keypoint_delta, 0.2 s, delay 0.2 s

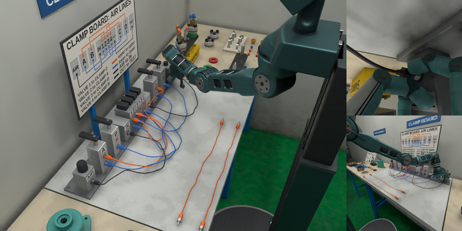R 13 934 1443, -18 79 58, -92 -35 19, 23, tips 0 27 103, 13 7 136, -15 8 136. Base. Camera 973, 0 64 77, 100 0 0

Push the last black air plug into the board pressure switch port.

R513502495487495502514506496t500499499i494496496m506496496 B500500500
